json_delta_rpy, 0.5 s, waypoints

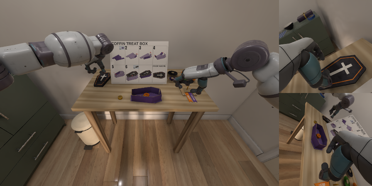R 667 -243 120, 24 -1 -97, 47 87 10, 23, tips 24 28 134, 25 88 135, 8 54 93. L 920 308 72, 12 -1 -99, -5 -100 0, 22, tips 24 -29 134, 25 -88 135, 9 -54 93. Base. Head 0 40. Camera 256 -1 444, 77 0 -64, 0 -100 0

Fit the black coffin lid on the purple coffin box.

{"right": {"position": {"x": -32.3, "y": -89.2, "z": 19.3}, "rotation": {"roll": 1.6, "pitch": -3.9, "yaw": -13.8}, "thumb": {"thumb_x": -0.1, "thumb_y": 0.1, "thumb_z": 0.0}, "index": {"index_x": 0.0, "index_y": 0.1, "index_z": 0.0}, "middle": {"middle_x": 0.0, "middle_y": 0.1, "middle_z": -0.7}}, "left": {"position": {"x": 0.0, "y": 0.1, "z": 0.0}, "grip": 0.19, "thumb": {"thumb_x": -0.1, "thumb_y": -0.1, "thumb_z": 0.0}, "index": {"index_x": 0.0, "index_y": 0.0, "index_z": -0.1}, "middle": {"middle_x": 0.0, "middle_y": 0.0, "middle_z": 0.1}}, "base": {"forward": 0.0, "left": 0.1, "turn_left": 0.0}, "head": {"pan": -0.1, "tilt": 0.0}}
